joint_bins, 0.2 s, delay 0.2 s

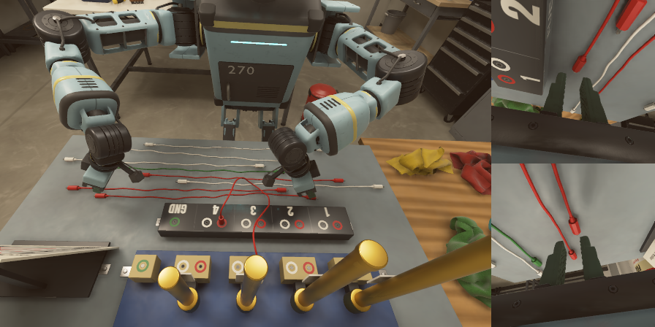R joints 125 52 -121 95 -106 88 -44, 519 -439 59, 0 -49 -87, 100 -2 1, 20. L joints 120 16 -114 87 -92 97 -17, 512 166 59, -2 50 -86, -100 -5 -1, 20. Torso joints 436. Base. Camera 869 -48 593, -64 3 -76, -1 100 5

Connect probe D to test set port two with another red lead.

128 128 128 128 128 128 128 47 128 128 128 128 128 128 128 47 128 128 128 128
